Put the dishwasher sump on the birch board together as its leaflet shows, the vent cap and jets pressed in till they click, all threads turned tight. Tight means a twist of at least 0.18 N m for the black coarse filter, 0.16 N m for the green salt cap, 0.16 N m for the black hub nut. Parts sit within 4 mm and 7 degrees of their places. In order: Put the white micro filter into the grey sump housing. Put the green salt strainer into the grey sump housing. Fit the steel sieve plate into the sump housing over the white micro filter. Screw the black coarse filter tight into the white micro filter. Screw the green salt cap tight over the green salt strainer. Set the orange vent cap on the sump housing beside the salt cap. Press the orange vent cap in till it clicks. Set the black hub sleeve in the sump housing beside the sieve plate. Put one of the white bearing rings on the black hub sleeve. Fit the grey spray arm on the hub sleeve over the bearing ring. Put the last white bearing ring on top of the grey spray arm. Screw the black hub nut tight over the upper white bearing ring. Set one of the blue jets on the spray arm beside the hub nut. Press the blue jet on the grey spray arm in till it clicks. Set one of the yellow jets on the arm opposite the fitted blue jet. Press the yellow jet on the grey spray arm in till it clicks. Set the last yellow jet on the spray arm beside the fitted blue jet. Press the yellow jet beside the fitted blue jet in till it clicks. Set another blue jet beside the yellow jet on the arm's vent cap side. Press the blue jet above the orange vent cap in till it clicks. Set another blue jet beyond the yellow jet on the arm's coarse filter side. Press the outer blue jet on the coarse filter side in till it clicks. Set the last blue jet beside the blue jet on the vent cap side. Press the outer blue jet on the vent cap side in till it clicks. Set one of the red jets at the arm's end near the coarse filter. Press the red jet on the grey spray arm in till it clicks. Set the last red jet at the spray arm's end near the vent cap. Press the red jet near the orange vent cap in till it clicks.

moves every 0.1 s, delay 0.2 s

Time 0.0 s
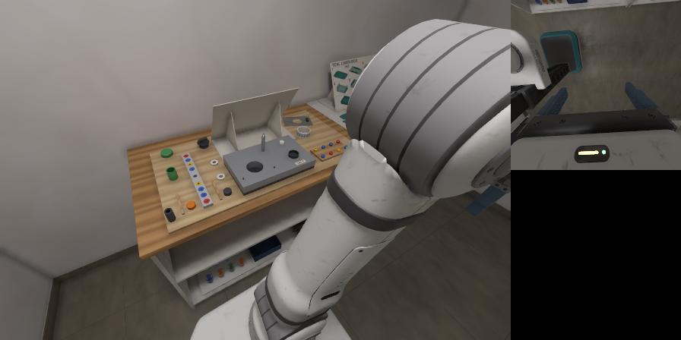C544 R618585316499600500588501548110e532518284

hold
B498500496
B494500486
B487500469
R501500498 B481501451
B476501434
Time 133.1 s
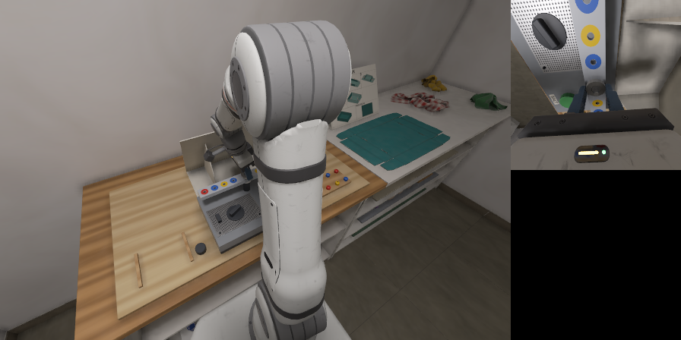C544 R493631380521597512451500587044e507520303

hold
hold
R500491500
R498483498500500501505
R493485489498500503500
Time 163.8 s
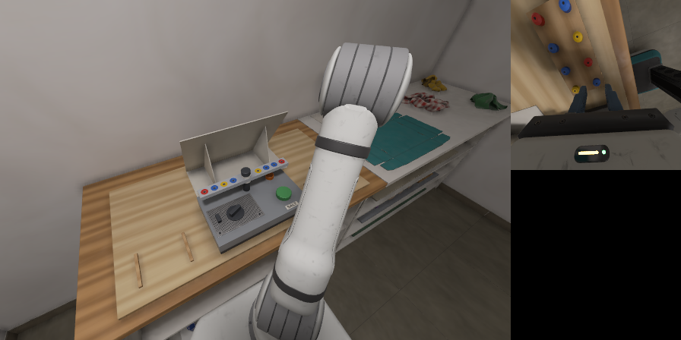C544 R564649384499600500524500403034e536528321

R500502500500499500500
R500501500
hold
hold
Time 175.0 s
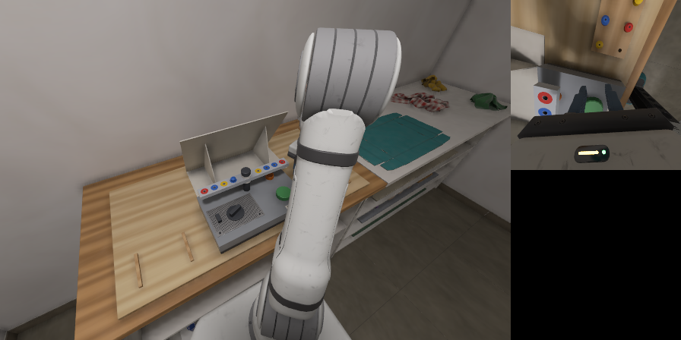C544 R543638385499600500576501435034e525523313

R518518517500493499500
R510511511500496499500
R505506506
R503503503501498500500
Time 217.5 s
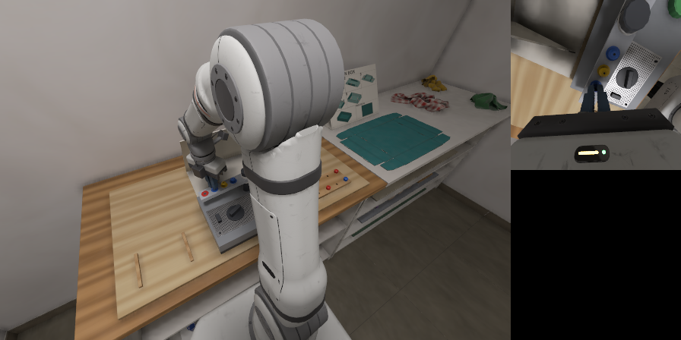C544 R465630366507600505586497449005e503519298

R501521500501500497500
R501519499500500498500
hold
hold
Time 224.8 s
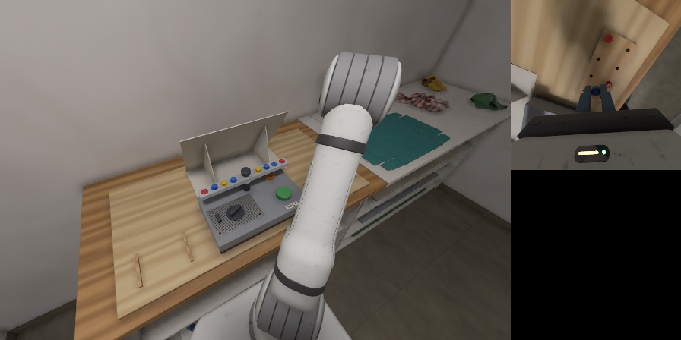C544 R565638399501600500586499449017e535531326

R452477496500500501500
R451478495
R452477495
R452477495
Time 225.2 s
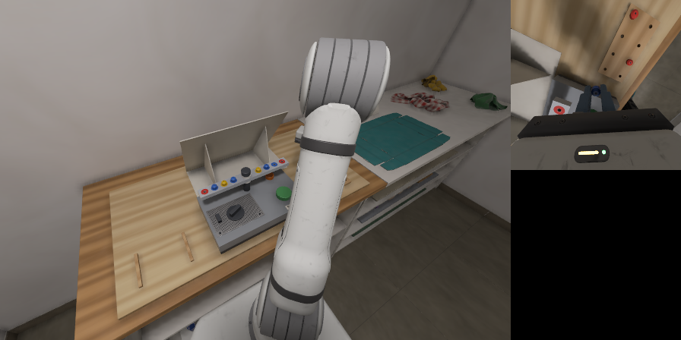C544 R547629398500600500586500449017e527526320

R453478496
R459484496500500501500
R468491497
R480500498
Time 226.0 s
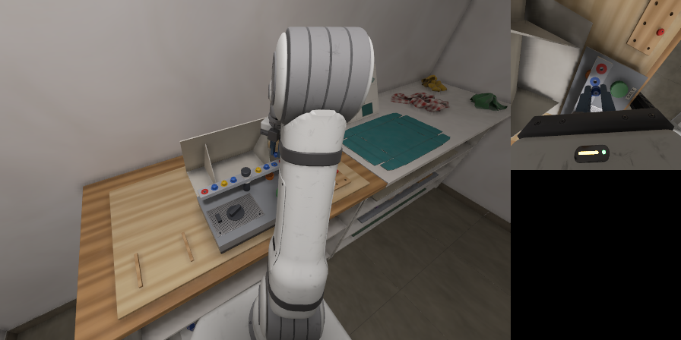C544 R519620395500600500586500449017e517522311

R500502500
hold
hold
hold
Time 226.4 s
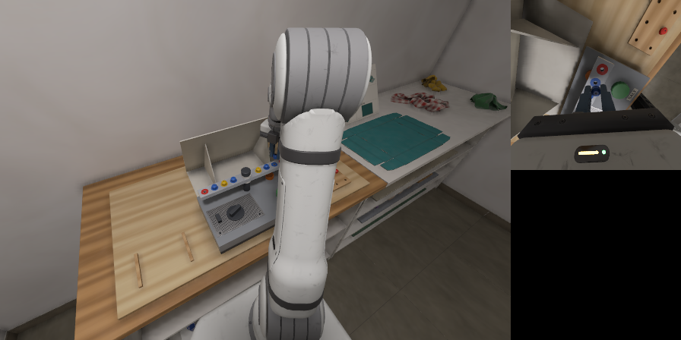C544 R518622395500600500586500449017e517522312

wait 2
R500507500
R499514500
R499516500
R499513500501500500500
R500511500
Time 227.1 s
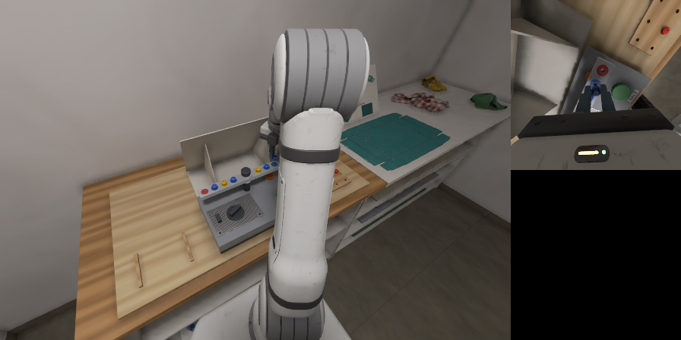C544 R518626395500600500586500449017e517523314

R500509500
hold
R500501500500500500510
R500499499500500500506
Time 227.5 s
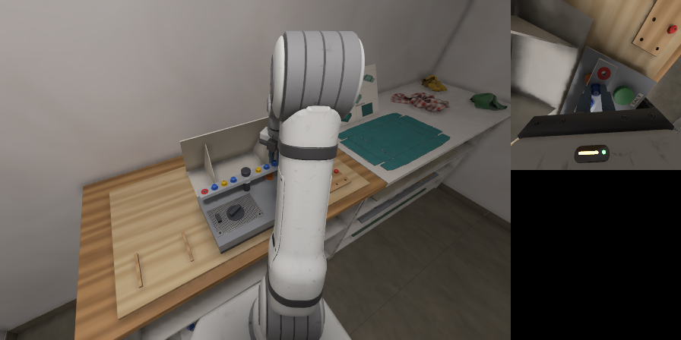C544 R518630395500600501586501449017e517523315

R500500500
R500500500
hold
hold
R500498500
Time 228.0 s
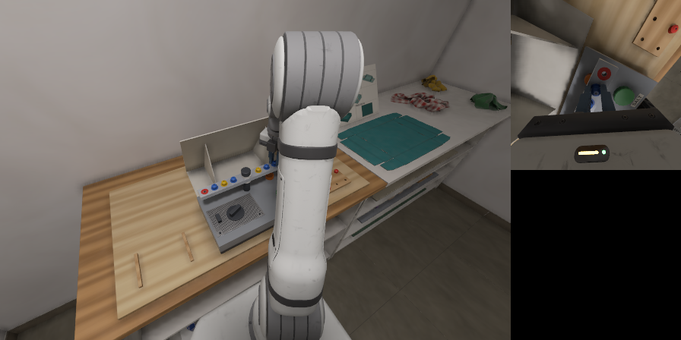C544 R518630395500600501586501449019e517523315

R500493500
R500488500
R500490500
R500495500
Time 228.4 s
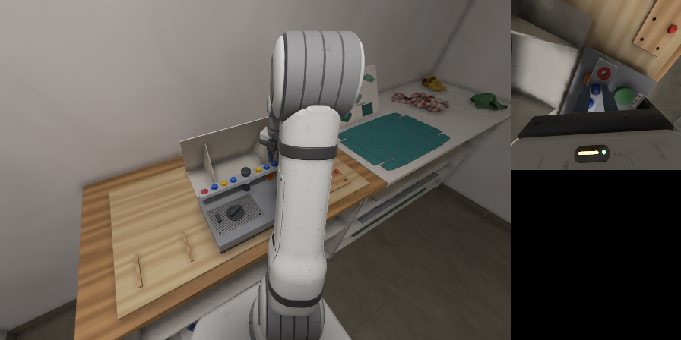C544 R518629395500600501586500449023e517523314

hold
hold
R500500500500500500485
hold
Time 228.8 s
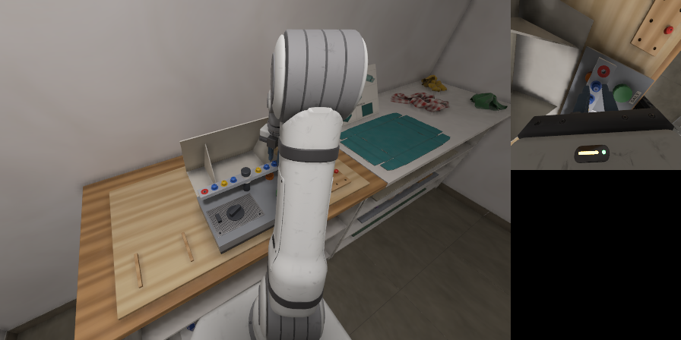C544 R518626395500600501586501449023e517523313

hold
hold
hold
hold
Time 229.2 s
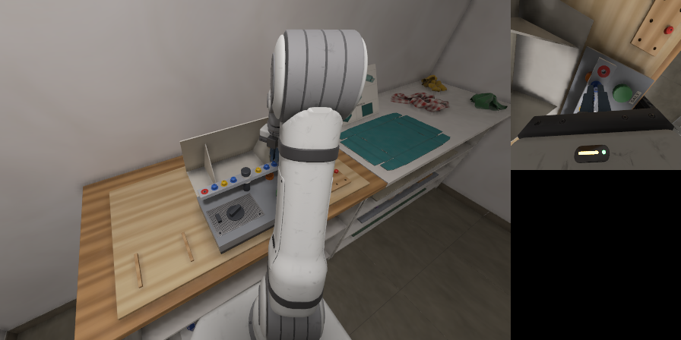C544 R518626395500600501586500449005e517523313

hold
R500503500499500501500
R501506500499500502500
R501508500498500503500
R501508500498500504500
R500510500498500505500
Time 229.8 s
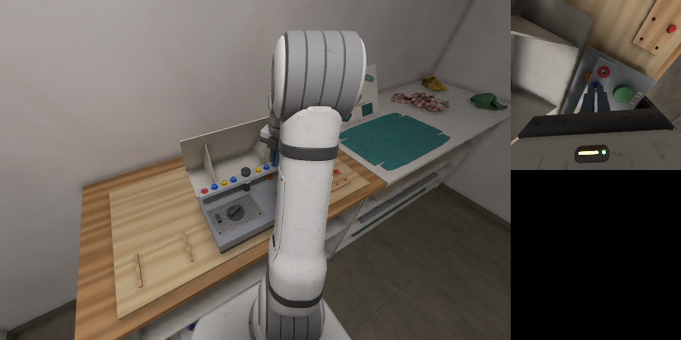C544 R518629395497600499586502449005e517524315

R500514499497500504500
R500518499497500503500
R499520500497500503500
R500520499498500502500
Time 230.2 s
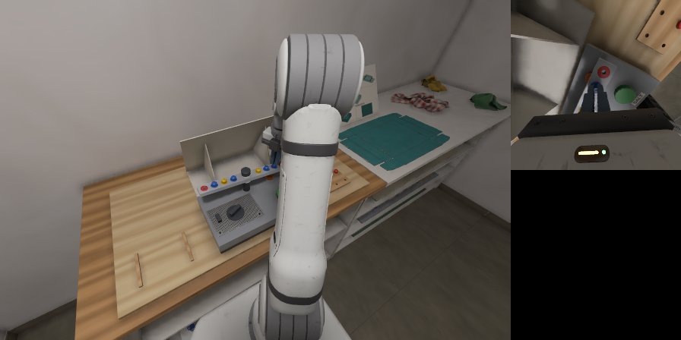C543 R518631396491600496586506449005e519525319

hold
hold
R499516500499500499500
R499507500501500496500
R499497500503500492500
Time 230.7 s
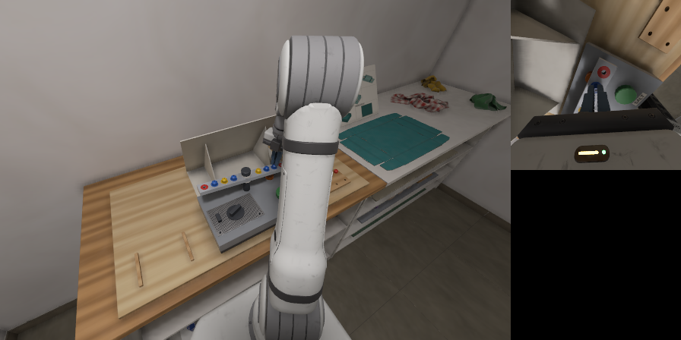C543 R518631396488599495585508448005e519525320

R499490500504500492500
R499485499503500494500
R500484499502500496500
R500486500
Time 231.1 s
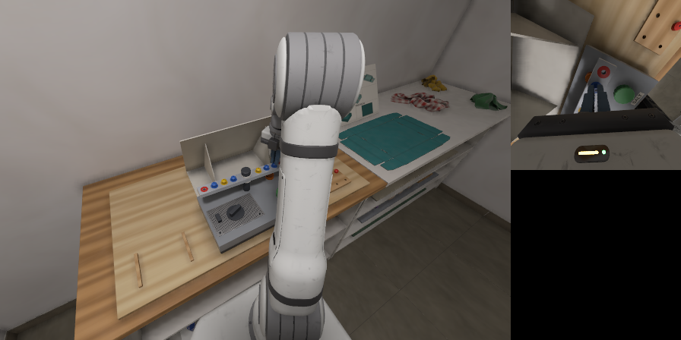C544 R518628395497600499586502449005e517523314

R500492500
R500496500
R500498500
hold
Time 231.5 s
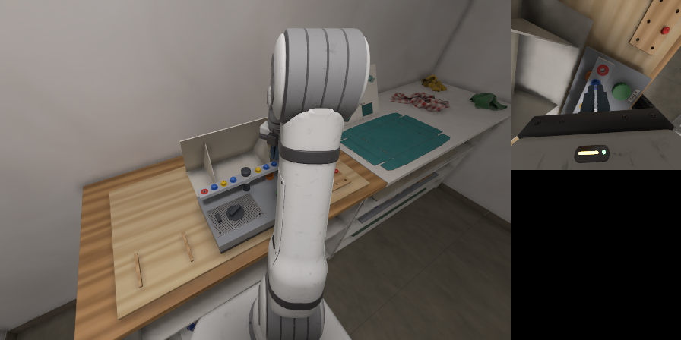C544 R518623395500600500586500449005e516522312

hold
R503489500500500500529
R507480499
R515485498
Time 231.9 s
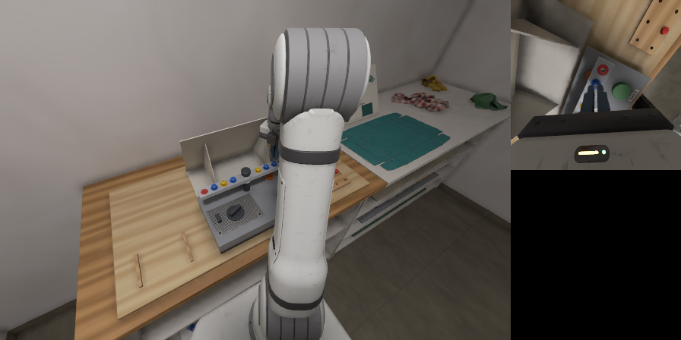C544 R518623395500600500586500449005e517522311

R523498497
R533513498
R541524497
R544530496
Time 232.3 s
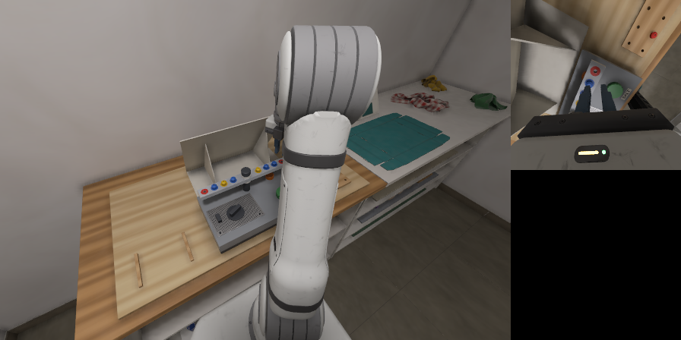C544 R526618394500600501586500449027e519522310

R545530496
R545530496
R545530496
R545530496
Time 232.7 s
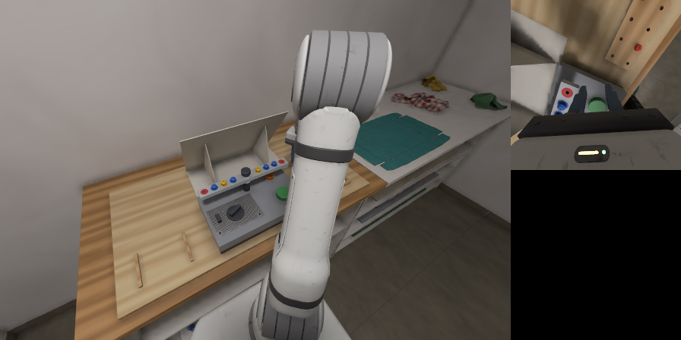C544 R542629393499600500586501449034e524524315

R544529496
R540526496
R534523497
R524516498
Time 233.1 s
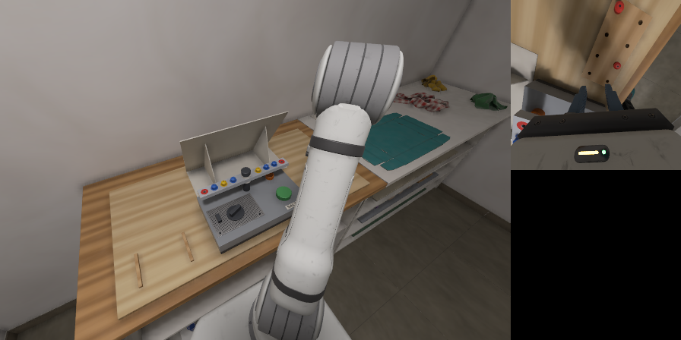C544 R564644391499600500586501449034e536529323

R515510499
R508505499
R505503499
hold
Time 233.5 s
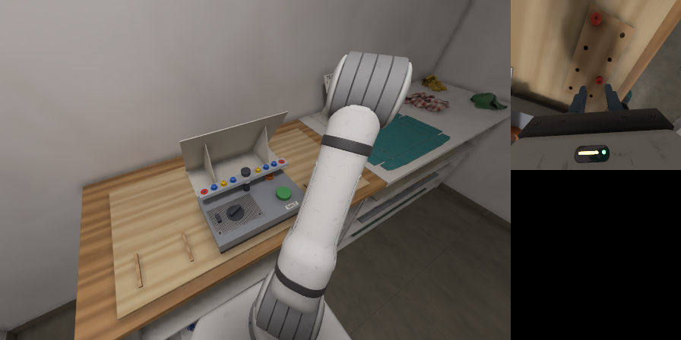C544 R572650390499600500586501449034e540532326

R502501500
hold
hold
hold
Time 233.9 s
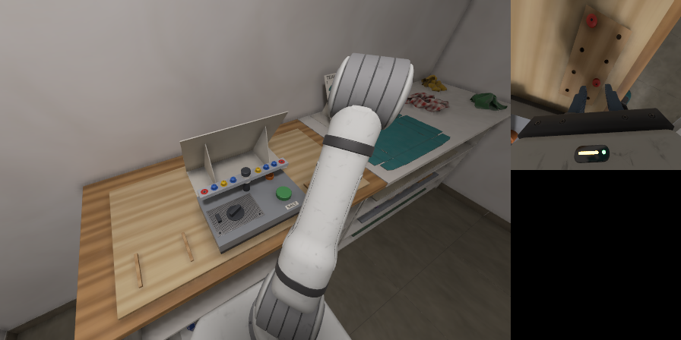C544 R574651390500600501586501449034e541533326

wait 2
R500509500499500500500
R500518500
R500521500
R500517500500500500474
